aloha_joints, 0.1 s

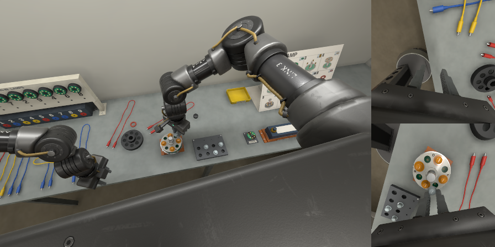R joints 84 5 -121 95 -59 -9 -128, 446 -66 886, 0 0 -100, 79 61 0, 16. L joints 79 38 -126 125 -57 -31 54, 329 270 872, 0 0 -100, 89 -45 0, 38. Torso joints 865. Base. Head -15 60. Camera 115 -17 1544, 48 -13 -87, -26 -97 0
[1.374, 0.670, -2.200, 2.182, -0.998, -0.536, 0.936, 0.35, 1.460, 0.089, -2.103, 1.667, -1.038, -0.158, -2.231, 0.14, 0.865, 0.000, 0.000, 0.000, -0.263, 1.046]

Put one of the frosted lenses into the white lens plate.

[1.374, 0.670, -2.200, 2.182, -0.998, -0.536, 0.935, 0.35, 1.460, 0.068, -2.111, 1.625, -1.027, -0.136, -2.299, 0.11, 0.865, 0.000, 0.000, 0.000, -0.262, 1.046]
